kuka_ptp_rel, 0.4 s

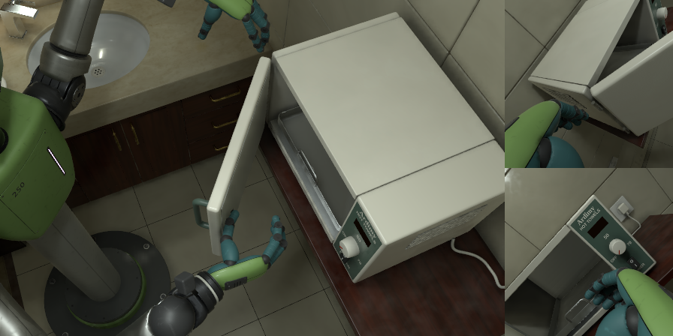R joints 74 24 -36 85 90 -53 69, 623 12 142, -19 98 -11, 98 19 -2, 59, tips 15 10 124, 21 84 125, 4 84 126, -13 85 122, -28 87 109. L joints -11 136 50 83 115 -89 35, 461 319 233, 0 0 -100, -99 -14 0, 96, tips 15 12 123, 21 -106 124, 4 -106 125, -13 -107 122, -28 -104 102. Camera 707 -311 981, -13 45 -89, 94 34 3

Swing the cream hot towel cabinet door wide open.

R: PTP_REL {A1 -1.61, A2 2.15, A3 -1.09, A4 14.13, A5 -2.23, A6 1.20, A7 1.78}
R: GRIP(59.7)
